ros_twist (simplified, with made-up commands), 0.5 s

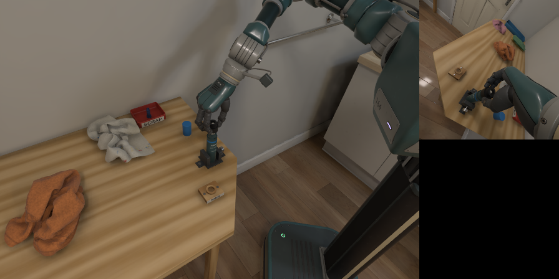R 490 -47 950, 0 0 -100, 71 71 0, 24, tips 15 28 124, 23 65 125, 5 68 125, -10 43 56, -22 41 51. Base. Camera 435 525 1469, 8 -70 -71, -99 -15 4

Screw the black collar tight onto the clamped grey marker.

twist: {linear: {x: -0.002, y: 0.000, z: -0.003}, angular: {x: 0.00, y: 0.00, z: 0.00}}
gripper: {position: 0.009}
thumb: {thumb_x: 0.000, thumb_y: 0.000, thumb_z: 0.000}
index: {index_x: 0.000, index_y: 0.000, index_z: 0.000}
middle: {middle_x: 0.000, middle_y: 0.000, middle_z: 0.000}
ring: {ring_x: 0.000, ring_y: 0.000, ring_z: 0.000}
little: {little_x: 0.000, little_y: 0.000, little_z: 0.000}
cmd_vel: {linear: {x: 0.000, y: 0.000}, angular: {z: 0.000}}
